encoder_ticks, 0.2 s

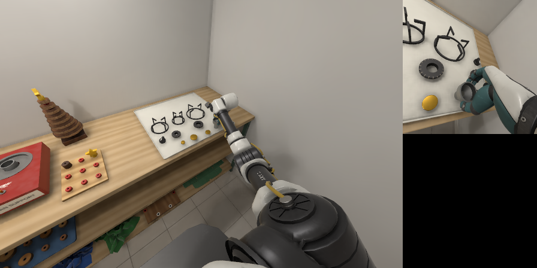R joints 39 35 68 19 -71 16, 580 -549 66, 0 0 -100, 88 -47 0, 48, tips 15 14 124, 24 77 125, 6 76 125, -10 41 64, -21 39 58. Torso joints 308. Base. Head -36 41. Camera 91 -54 611, 57 -43 -70, -58 -81 3
2493,2443,2819,2266,1244,2225,48,15,14,124,24,77,125,6,76,125,-10,41,64,-21,39,58,308,0,0,2048,1644,2519

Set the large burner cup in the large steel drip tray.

2493,2443,2820,2266,1243,2226,32,16,28,122,23,69,124,6,69,123,-10,41,61,-20,39,55,308,0,0,2048,1644,2519
